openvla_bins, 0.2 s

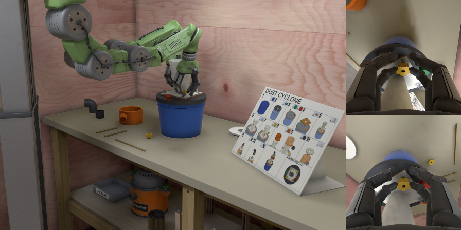R 55 -101 1803, -8 91 42, -93 8 -35, 22, tips 18 -19 147, 18 19 146, -18 21 147, -18 -20 147. L 21 -150 1981, 7 99 13, 93 -11 36, 22, tips 18 19 147, 18 -19 147, -18 -20 147, -18 20 147. Base. Camera 594, 0 -96 -27

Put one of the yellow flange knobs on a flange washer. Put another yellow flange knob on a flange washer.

124 130 127 133 181 142 9 128 135 126 128 118 125 128 127 127 128 129 127 131 128 129 119 178 142 8 128 122 126 128 139 124 128 130 127 128 126 127 128 128 128
